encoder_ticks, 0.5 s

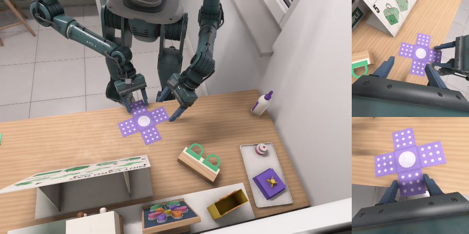R joints 16 18 -80 95 -6 -55 -132, 302 48 16, 44 35 -83, 62 -78 0, 66. L joints -18 6 3 120 32 -79 128, 349 176 118, 37 -42 -83, -79 -62 -4, 81. Torso joints 466. Base. Camera 770 230 812, -49 -2 -87, -19 98 8
2233,2255,1135,3128,1984,1421,548,66,1845,2119,2083,3415,2416,1145,3509,81,466,0,0,2048

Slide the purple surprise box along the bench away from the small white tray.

2234,2253,1134,3123,1986,1420,547,63,1757,2092,2070,3336,2412,1272,3435,81,466,0,0,2048
